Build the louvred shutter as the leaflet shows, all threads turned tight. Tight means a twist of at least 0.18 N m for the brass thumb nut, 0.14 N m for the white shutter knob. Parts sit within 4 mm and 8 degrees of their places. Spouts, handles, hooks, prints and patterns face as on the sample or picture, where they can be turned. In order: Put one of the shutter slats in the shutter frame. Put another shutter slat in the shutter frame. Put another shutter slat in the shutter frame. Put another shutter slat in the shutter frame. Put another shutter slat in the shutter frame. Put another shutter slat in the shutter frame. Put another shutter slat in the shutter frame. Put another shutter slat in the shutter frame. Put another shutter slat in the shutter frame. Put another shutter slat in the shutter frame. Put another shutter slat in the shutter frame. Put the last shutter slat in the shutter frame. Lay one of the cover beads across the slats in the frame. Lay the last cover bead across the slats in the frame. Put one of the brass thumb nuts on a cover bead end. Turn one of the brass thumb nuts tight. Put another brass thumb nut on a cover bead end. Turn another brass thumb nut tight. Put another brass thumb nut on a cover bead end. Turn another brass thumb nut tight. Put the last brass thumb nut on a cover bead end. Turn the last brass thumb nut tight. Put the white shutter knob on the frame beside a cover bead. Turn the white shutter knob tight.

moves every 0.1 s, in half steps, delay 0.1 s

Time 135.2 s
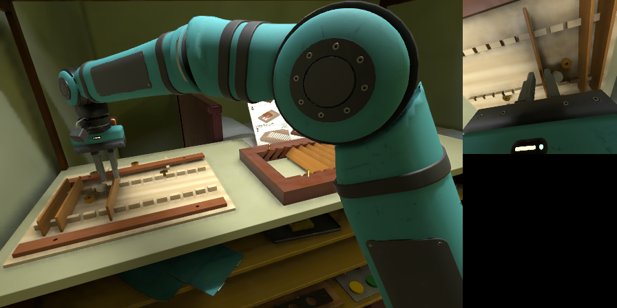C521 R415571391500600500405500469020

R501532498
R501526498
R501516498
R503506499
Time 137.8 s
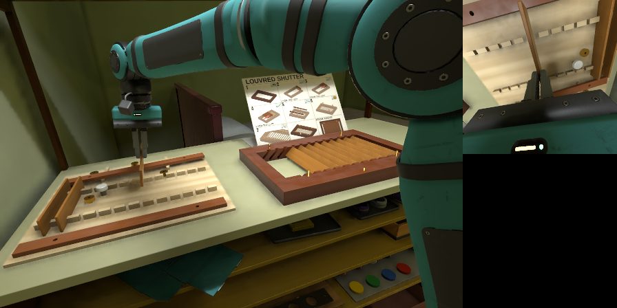C521 R439559397488599496406487469005

R641502532494500519500
R639502531494500519500
R639502531494500519500
R639502533494500519500
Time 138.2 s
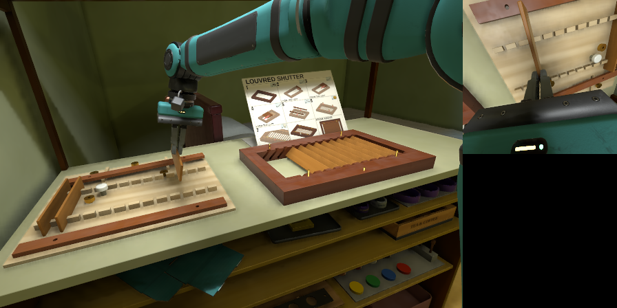C521 R461560402477597492408475470005

R641502534494502519500
R641500534496502520500
R641500531496502520500
R641500533496500520500
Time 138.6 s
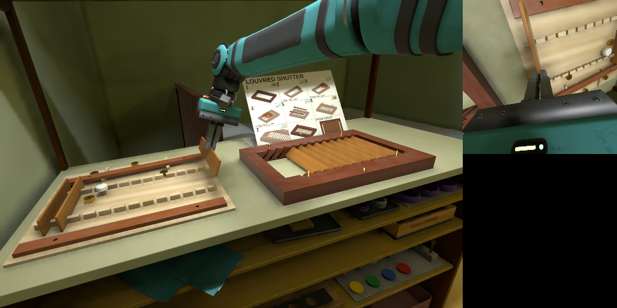C521 R483561408466593489411464471005

R641502533494500519500
R641502533494500519500
R641500533494500519500
R641500533494500519500
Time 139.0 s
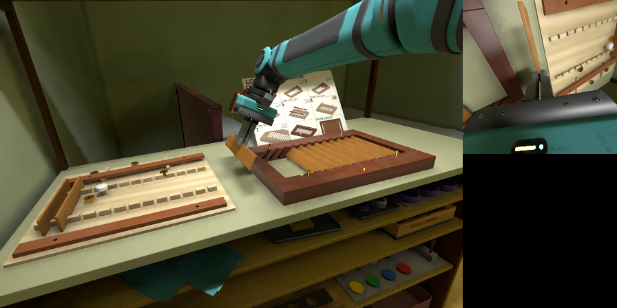C521 R505561413456589486416454473005

R641502533494500519500
R639502532494500519500
R639500532494500519500
R639500532494500519500
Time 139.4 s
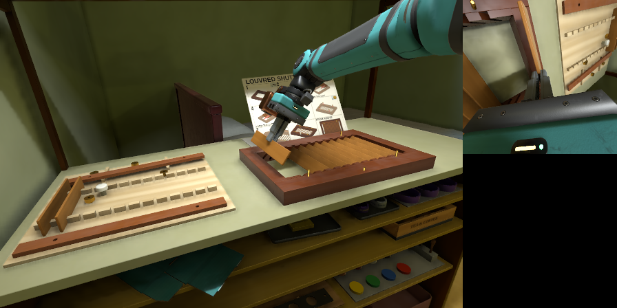C521 R527562419446583483421444475005

R635500531492500518500
R625502530492500518500
R608506524493500515500
R586510519496500513500
